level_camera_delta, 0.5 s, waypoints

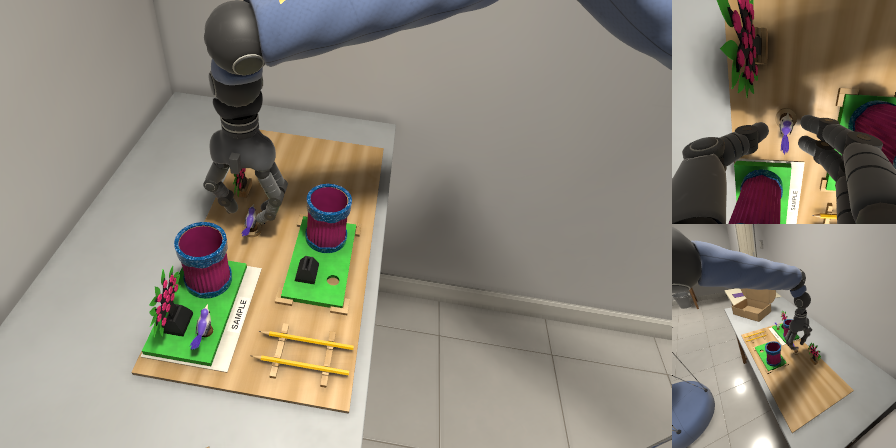R -121 633 634, 0 100 0, 99 0 -15, 40, tips 0 -32 177, 15 31 178, -15 31 178. Base. Camera 1469, 5 72 69, 100 -7 0

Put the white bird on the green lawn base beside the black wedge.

R501523499501500500478t500512500i500489500m500489500 B500500500
